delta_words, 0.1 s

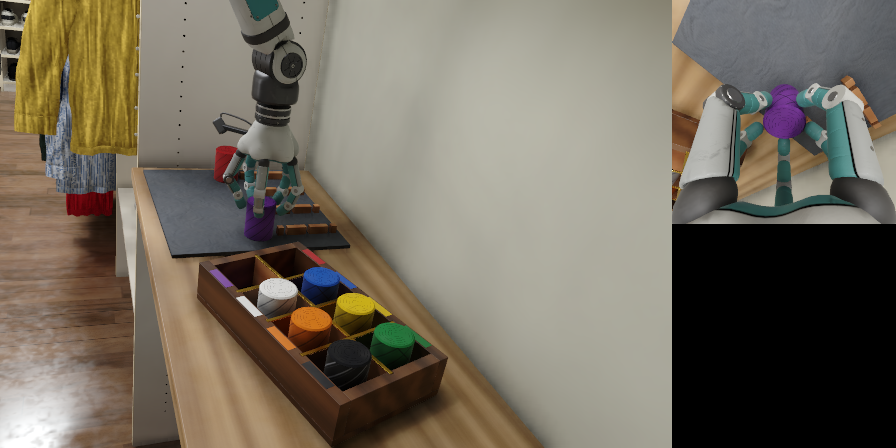R -64 426 967, 0 100 -1, 96 0 27, 57, tips 0 -36 147, 35 -11 147, 21 29 147, -22 30 147, -35 -11 147. Base. Camera 503, 7 42 91, 99 -16 0

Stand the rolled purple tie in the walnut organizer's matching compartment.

R right 0 tipaway 0 close 14t500507498i491503497m494492497r506492497l509503497 B500500500
